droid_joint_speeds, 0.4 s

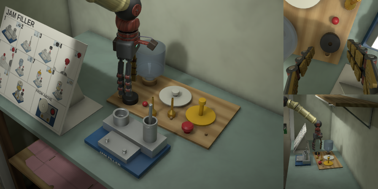R joints -12 60 26 42 0 52 -117, 794 161 84, 0 0 -100, -77 -63 0, 74. Torso joints 408. Camera 282 -686 810, 44 66 -62, 83 -55 0

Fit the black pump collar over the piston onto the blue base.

[0.00, 0.07, -0.01, -0.04, 0.00, -0.01, -0.07, 0.44, 0.000]
